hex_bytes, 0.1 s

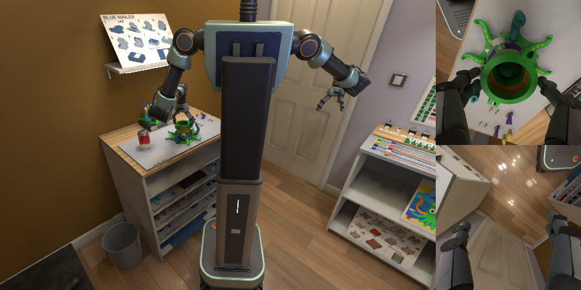R 717 547 1293, 0 100 0, -100 0 4, 126, tips 0 -75 146, 12 74 147, -12 74 147. L -217 650 1268, 0 100 1, -97 0 25, 95, tips 0 57 145, 12 -55 147, -12 -55 147. Base. Camera 1625, 1 54 84, 100 -1 0

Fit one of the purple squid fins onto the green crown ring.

8008008008008008000008008008008008008008008008008047F87DD8008008003DE800800800800800800800800800800800800
